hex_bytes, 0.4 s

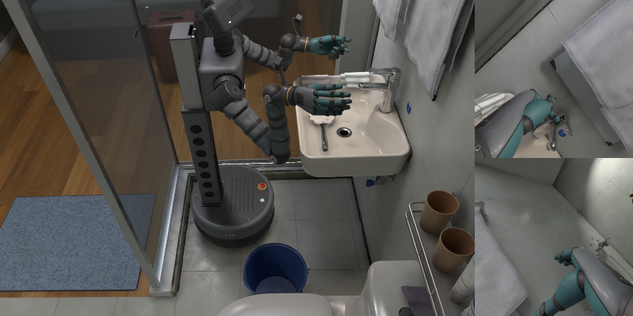R 240 726 914, 100 -5 0, -2 -39 -92, 96, tips 15 -12 123, 21 105 124, 4 106 125, -13 106 122, -28 104 102. L 329 843 1300, 57 -2 -82, -82 -8 -57, 0, tips 34 -88 94, 16 -53 126, 6 -43 75, -10 -40 68, -22 -39 60. Camera 1903, -6 73 68, 100 8 0

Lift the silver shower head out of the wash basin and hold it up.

79C76480F9467C96C14ED8038D88097FF72480A80172480080172080180678883780D8558837AB6CD8DAFFF8038188008078557EA800800800800800800800800800
